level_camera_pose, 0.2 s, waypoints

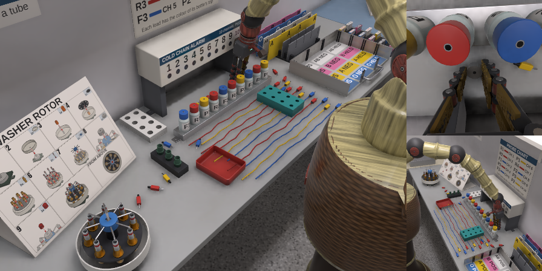R 141 845 1349, -12 98 13, -69 1 -72, 28. Base. Camera 871, 0 65 76, 100 0 0
R535711587488598513431501428028 B500500500

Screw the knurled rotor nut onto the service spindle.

R535708587488598513431501428016
